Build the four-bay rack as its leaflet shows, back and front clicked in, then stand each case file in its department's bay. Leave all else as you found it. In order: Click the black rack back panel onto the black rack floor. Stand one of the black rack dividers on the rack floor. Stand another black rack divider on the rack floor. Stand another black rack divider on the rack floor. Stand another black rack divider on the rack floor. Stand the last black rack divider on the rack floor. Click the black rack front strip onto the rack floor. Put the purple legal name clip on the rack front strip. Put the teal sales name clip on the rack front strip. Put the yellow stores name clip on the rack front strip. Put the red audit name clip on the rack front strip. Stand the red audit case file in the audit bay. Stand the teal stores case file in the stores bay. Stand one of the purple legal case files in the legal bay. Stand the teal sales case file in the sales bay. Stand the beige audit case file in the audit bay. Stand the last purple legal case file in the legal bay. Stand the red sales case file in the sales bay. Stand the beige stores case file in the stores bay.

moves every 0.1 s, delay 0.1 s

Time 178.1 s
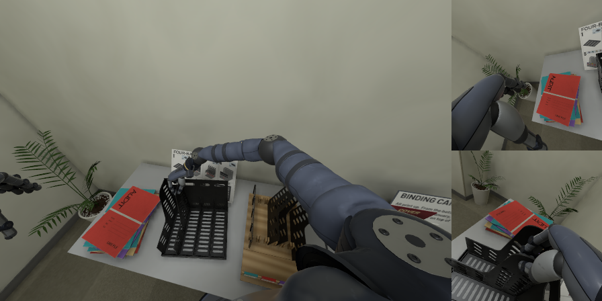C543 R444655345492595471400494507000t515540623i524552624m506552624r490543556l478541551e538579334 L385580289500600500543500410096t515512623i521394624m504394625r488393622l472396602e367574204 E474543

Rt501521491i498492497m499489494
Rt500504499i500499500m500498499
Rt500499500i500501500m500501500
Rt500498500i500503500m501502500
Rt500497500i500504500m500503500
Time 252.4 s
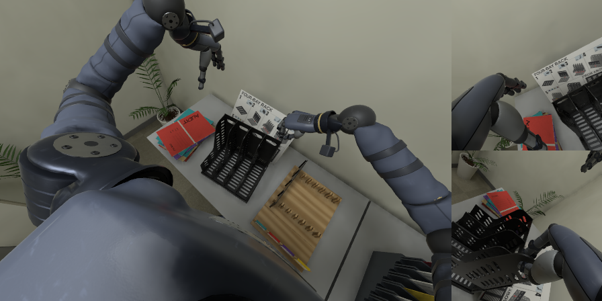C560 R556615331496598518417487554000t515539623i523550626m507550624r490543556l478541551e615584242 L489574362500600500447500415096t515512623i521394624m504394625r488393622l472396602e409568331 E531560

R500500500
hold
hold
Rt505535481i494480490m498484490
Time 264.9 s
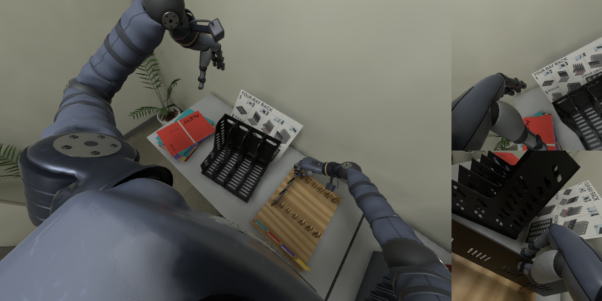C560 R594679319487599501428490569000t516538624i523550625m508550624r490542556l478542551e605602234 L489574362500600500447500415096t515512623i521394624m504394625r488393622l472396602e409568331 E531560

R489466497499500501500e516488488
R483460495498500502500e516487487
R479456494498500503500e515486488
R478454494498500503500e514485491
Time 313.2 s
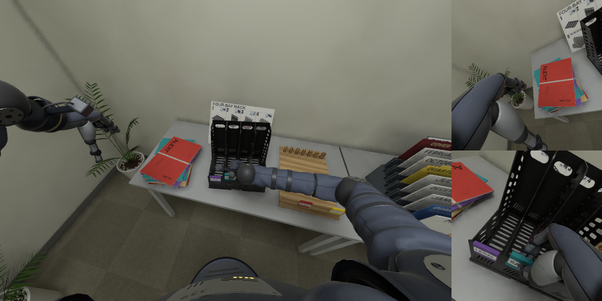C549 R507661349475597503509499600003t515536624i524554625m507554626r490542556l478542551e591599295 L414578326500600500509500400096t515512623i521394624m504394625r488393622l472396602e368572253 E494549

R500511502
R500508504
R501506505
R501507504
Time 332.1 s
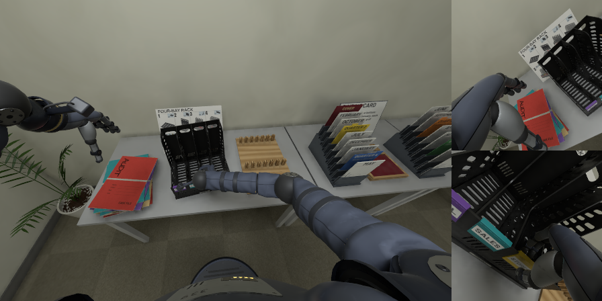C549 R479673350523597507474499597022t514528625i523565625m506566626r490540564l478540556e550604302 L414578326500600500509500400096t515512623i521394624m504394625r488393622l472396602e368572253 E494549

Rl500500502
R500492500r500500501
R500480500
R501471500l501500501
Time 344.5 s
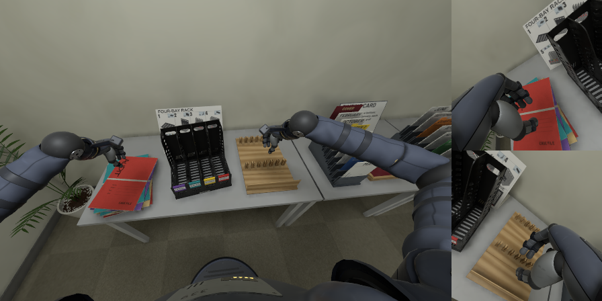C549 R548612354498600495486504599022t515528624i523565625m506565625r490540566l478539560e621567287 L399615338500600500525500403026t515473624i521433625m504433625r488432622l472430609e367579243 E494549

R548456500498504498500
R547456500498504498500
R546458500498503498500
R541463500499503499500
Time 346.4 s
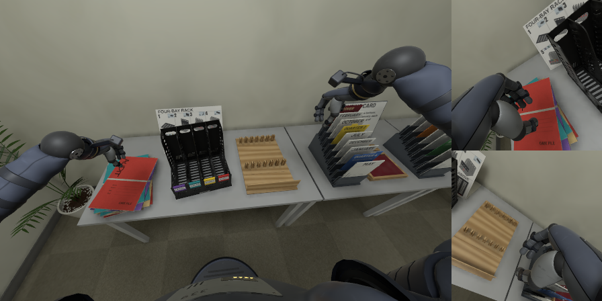C549 R585579353501600491496509600022t515528624i523565625m506565625r490540566l478539560e632554271 L399614338500600500525500403026t515474624i521433625m504433625r488432622l472430609e367580243 E494549

R499476499e500478501 L500475499e500477501
R500473499e500478501 L500473499e500477501
R500475500e500478501 L500476500e500478501
R500479501e500479500 L500480500e500479501
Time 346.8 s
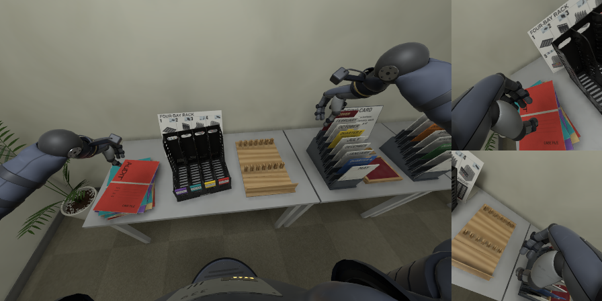C549 R585578353501600491496509600022t515528624i523565625m506565625r490540566l478539560e632554271 L399612338499600500525500403026t515474624i521433625m504433625r488432622l472430609e367580244 E494549

R500483501e500481499 L500484500e500481500
R500490500e501484498 L500489500e501485499
Le501493499
hold
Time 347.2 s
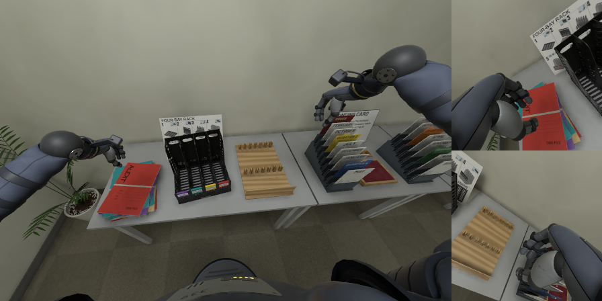C549 R585580353501600491496509600022t515528624i523565625m506565625r490540566l478539560e632553271 L399614338500600500525500403026t515474624i521433625m504433625r488432622l472430609e367580243 E494549

hold
hold
hold
B500500499
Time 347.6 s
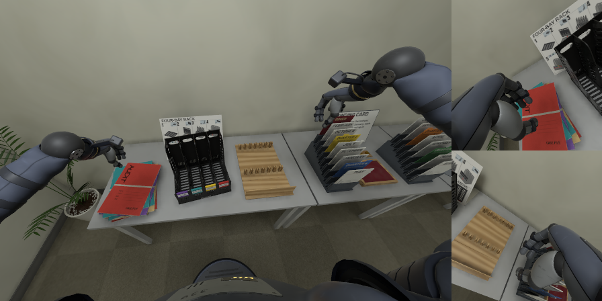C549 R585580353501600491496509600022t515528624i523565625m506565625r490540566l478539560e632553271 L399615338500600500525500403026t515474624i521433625m504433625r488432622l472430609e367579243 E494549

B500500494
B500500488
B500500482
B500500476
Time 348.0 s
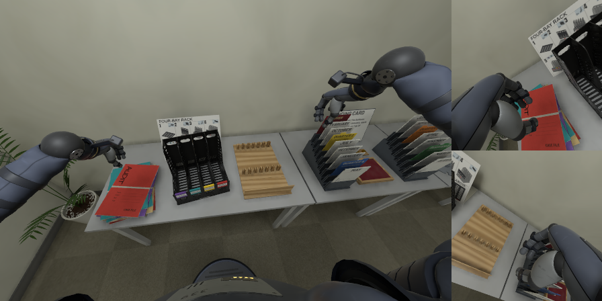C549 R585580353501600491496509600022t515528624i523565625m506565625r490540566l478539560e632553272 L399614338500600500525500403026t515474624i521433625m504433625r488432622l472430609e367579242 E494549

R502500500 L502500501 B500500470
B500500464
R501500499 B500500459
B500500453
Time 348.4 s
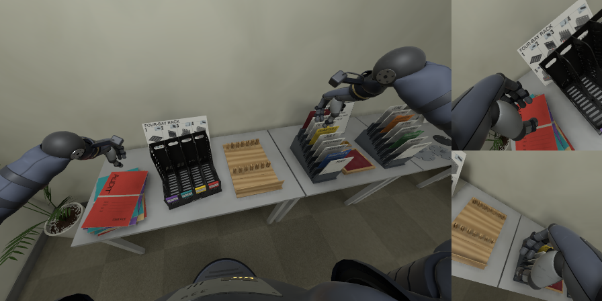C549 R585580353501600491496509600022t515528624i523565625m506565625r490540566l478539560e631553273 L399615338500600500525500403026t515474624i521433625m504433625r488432622l472430609e367579241 E494549

B500500448
B500500444
R501500499 L501499500 B500500440
B500500435
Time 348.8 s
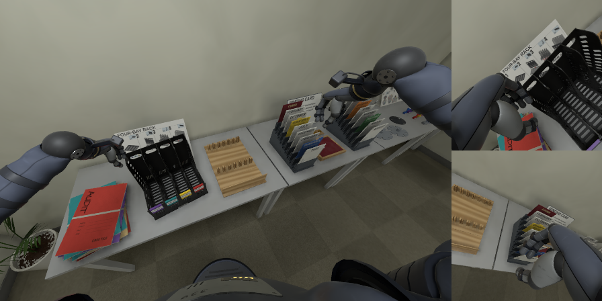C549 R585580353501600491496509600022t515528624i523565625m506565625r490540566l478539560e631553274 L399615338500600500525500403026t515474624i521433625m504433625r488432622l472430609e367579240 E494549

B500500431
L501500500 B500500428
B500500425
B500500423
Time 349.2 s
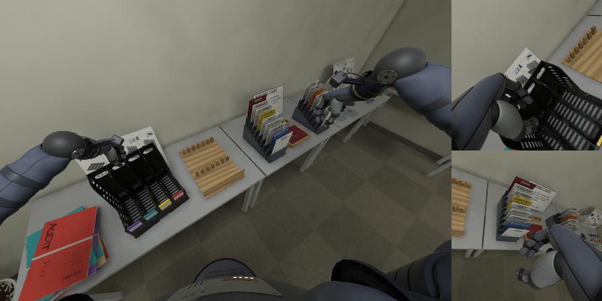C549 R585580352501600491496509600022t515528624i523565625m506565625r490540566l478539560e630553274 L399615338500600500525500403026t515474624i521433625m504433625r488432622l472430609e367580240 E494549

B500500421
B500500418
R501499499 B500500416
B500500416
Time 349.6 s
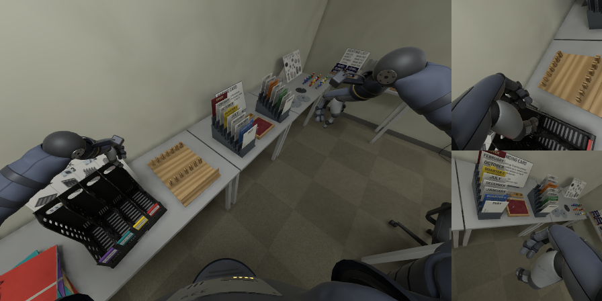C549 R585580352501600491496509600022t515528624i523565625m506565625r490540566l478539560e630553274 L399615338500600500525500403026t515474624i521433625m504433625r488432622l472430609e367580239 E494549

B500500416
B500500415
B500500415
B500500417
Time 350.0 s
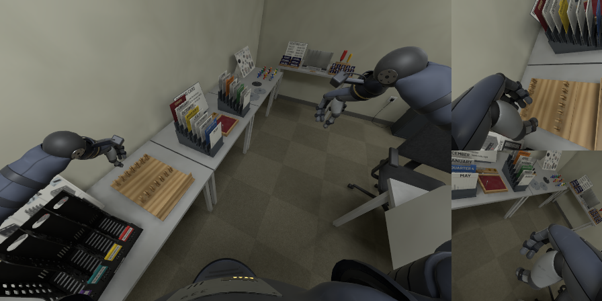C549 R585580352501600491496509600022t515528624i523565625m506565625r490540566l478539560e630553274 L399615338500600500525500403026t515474624i521433625m504433625r488432622l472430609e367580239 E494549

B500500418
B500500420
B500500422
B500500425
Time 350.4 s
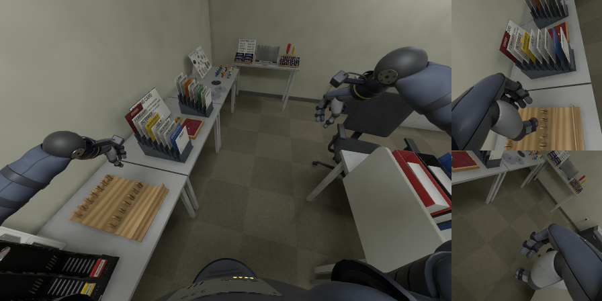C549 R585580352501600491496509600022t515528624i523565625m506565625r490540566l478539560e630553274 L399615338500600500525500403026t515474624i521433625m504433625r488432622l472430609e367580240 E494549

B500500427
R499500500 B500500431
B500500435
B500500439
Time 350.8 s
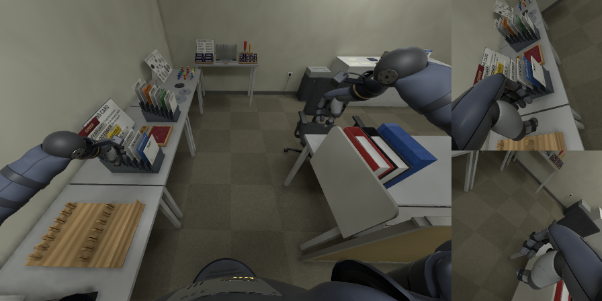C549 R585580352501600491496509600022t515528624i523565625m506565625r490540566l478539560e630553273 L399614338499600500525500403026t515474624i521433625m504433625r488432622l472430609e367580240 E494549

B500500444
L499500499 B500500449
B500500453
B500500458
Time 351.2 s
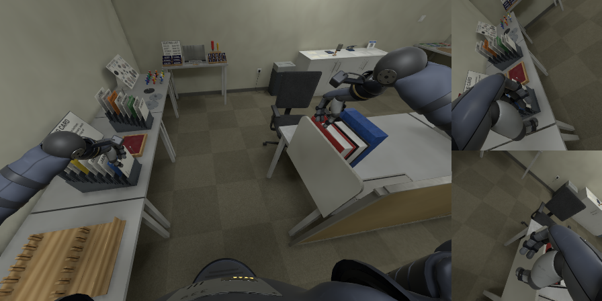C549 R585580352501600491496509600022t515528624i523565625m506565625r490540566l478539560e631553273 L399615338499600500525500403026t515474624i521433625m504433625r488432622l472430609e367580241 E494549

R499500500 B500500464
B500500470
B500500476
R499499500 L499500499 B500500482
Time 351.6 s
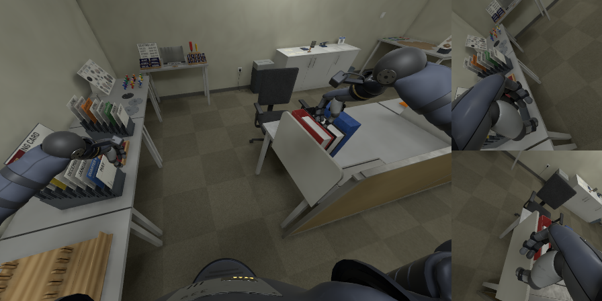C549 R585580353501600491496509600022t515528624i523565625m506565625r490540566l478539560e631553272 L399615338499600500525500403026t515474624i521433625m504433625r488432622l472430609e367580242 E494549

R498499501 L498500499 B500500488
B500500494
R499500500 B497500498
B490500500
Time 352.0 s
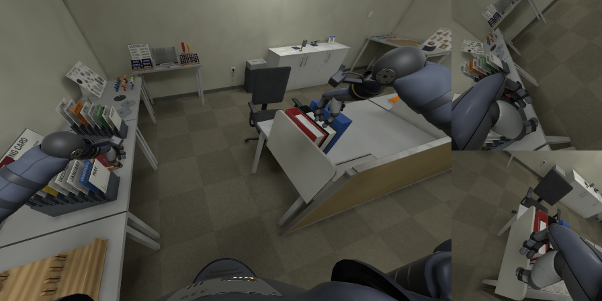C549 R585580353501600491496509600022t515528624i523565625m506565625r490540566l478539560e632553271 L399615338499600500525500403026t515474624i521433625m504433625r488432622l472430609e367579243 E494549

B481500501
B471500501
B462500500
B454500500
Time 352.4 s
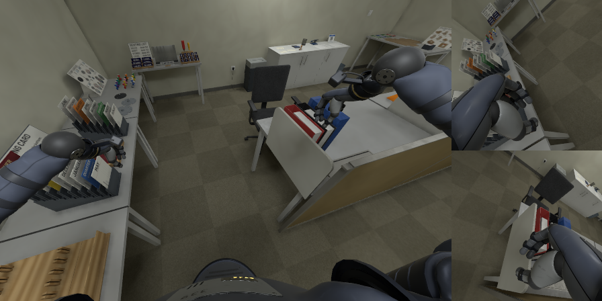C549 R585580352501600491496509600022t515528624i523565625m506565625r490540566l478539560e632553272 L399615337500600500525500403026t515474624i521433625m504433625r488432622l472430609e367579244 E494549

B447500500
B442500500
B437500500
B434500501
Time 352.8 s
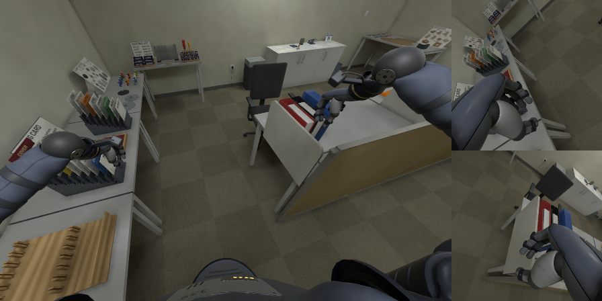C549 R585580353501600491496509600022t515528624i523565625m506565625r490540566l478539560e631553274 L399615338500600500525500403026t515474624i521433625m504433625r488432622l472430609e367579246 E494549

B432500501
B432500500
B433500500
B436500500
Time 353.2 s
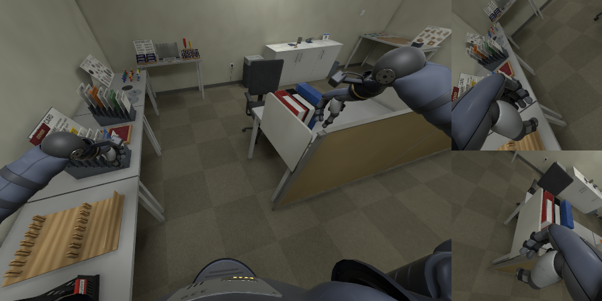C549 R585580353501600491496509600022t515528624i523565625m506565625r490540566l478539560e631553275 L399614338500600500525500403026t515474624i521433625m504433625r488432622l472430609e367579247 E494549

B440500500
B445500500
B451500500
B459500500
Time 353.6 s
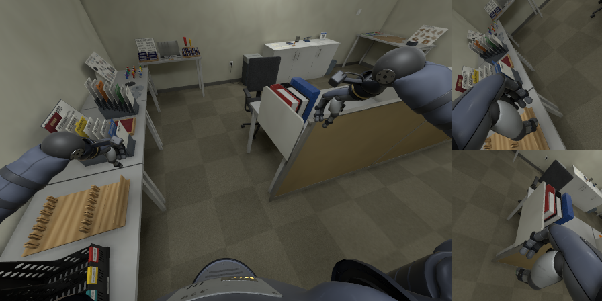C549 R585579353501600492496508600022t515528624i523565625m506565625r490540566l478539560e631553274 L399614338500600500525500403026t515474624i521433625m504433625r488432622l472430609e367579247 E494549

B467500500
B477500500
B486500500
B495500501
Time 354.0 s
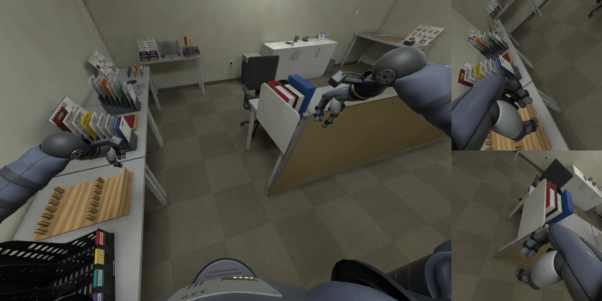C549 R585579353501600492496508600022t515528624i523565625m506565625r490540566l478539560e632553273 L399614338500600501525501403026t515474624i521433625m504433625r488432622l472430609e367579245 E494549

B500500506
B501500515
B500500525
L498499498 B500500535
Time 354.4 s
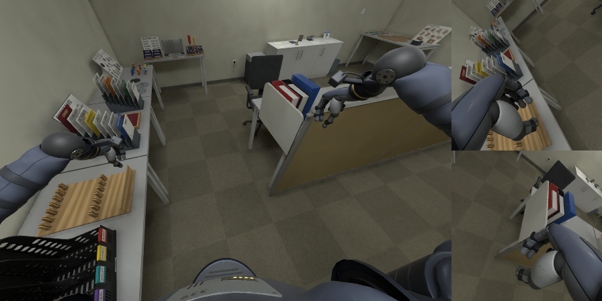C549 R585580353501600491496509600022t515528624i523565625m506565625r490540566l478539560e632553269 L399615337499600500525500403026t515474624i521433625m504433625r488432622l472430609e367579244 E494549

R498498498 L498499497 B500500543
L498500498 B500500551
R498500501 B500500557
R499501501500499500500 B500500564
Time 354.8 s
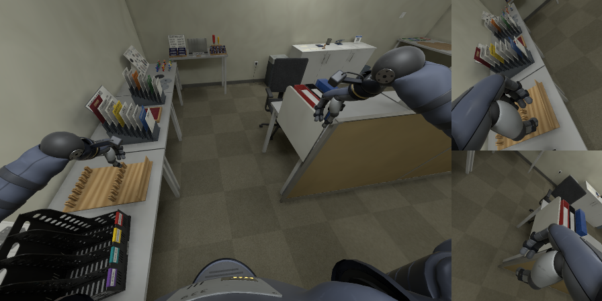C549 R584579353501600491496509600022t515528624i523565625m506565625r490540566l478539560e633553268 L398614338499600500525500403026t515474624i521433625m504433625r488432622l472430609e368579246 E494549

L500500500500499500500 B500500569
B500500574
R499499499 B500500577
B500500579
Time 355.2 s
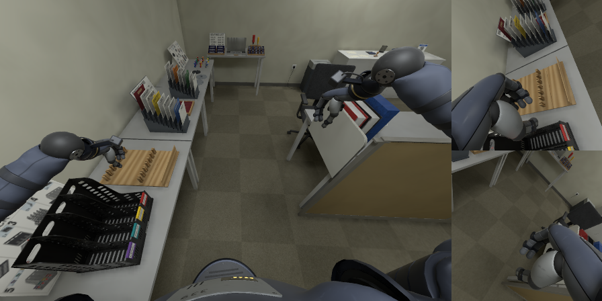C549 R584580353501600491495509600022t515528624i523565625m506565625r490540566l478539560e633553267 L398614337499600500526500404026t515474624i521433625m504433625r488432622l472430609e368579247 E494549

L499500499 B500500580
B500500580
B500500579
R500499499 B500500576
